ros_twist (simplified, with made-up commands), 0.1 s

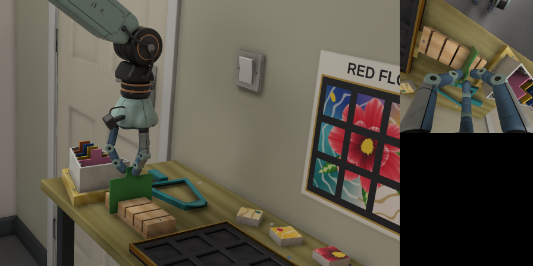R 476 -52 101, 0 0 -100, 17 98 0, 17, tips 0 -16 146, 14 8 147, -14 8 147. Camera -218 -897 494, 70 66 -27, 70 -71 8

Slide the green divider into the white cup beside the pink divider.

twist: {linear: {x: 0.000, y: 0.000, z: 0.000}, angular: {x: 0.00, y: 0.00, z: 0.00}}
gripper: {position: 0.007}
thumb: {thumb_x: 0.000, thumb_y: 0.000, thumb_z: 0.000}
index: {index_x: 0.000, index_y: 0.000, index_z: 0.000}
middle: {middle_x: 0.000, middle_y: 0.000, middle_z: 0.000}
